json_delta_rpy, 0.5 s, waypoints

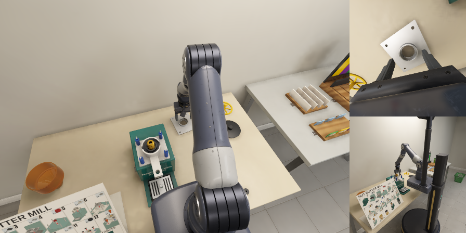R 563 -95 61, 0 -1 -100, 15 99 -1, 73. Base. Head -17 53. Camera 13 131 850, 58 -18 -80, -30 -96 0

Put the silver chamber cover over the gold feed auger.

{"arm": {"position": {"x": 2.5, "y": 0.6, "z": -39.6}, "rotation": {"roll": 0.5, "pitch": -0.1, "yaw": 0.0}}, "base": {"forward": -0.1, "left": 0.0, "turn_left": 0.0}}
